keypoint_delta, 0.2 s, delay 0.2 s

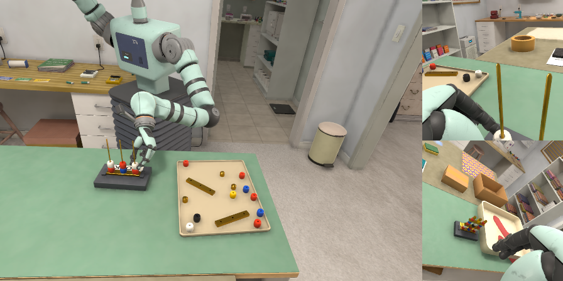R -503 62 917, 0 100 0, -56 0 -83, 81, tips 13 -10 103, 18 89 104, 3 90 105. L -183 471 589, -38 77 -52, -81 0 59, 8, tips 13 -24 105, 13 -53 106, 6 -37 53. Base. Camera 536, 5 53 85, 100 -9 0

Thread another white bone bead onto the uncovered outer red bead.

R500500500 L500499500496501503503501498t500504500i500496500m500500500 B500500500
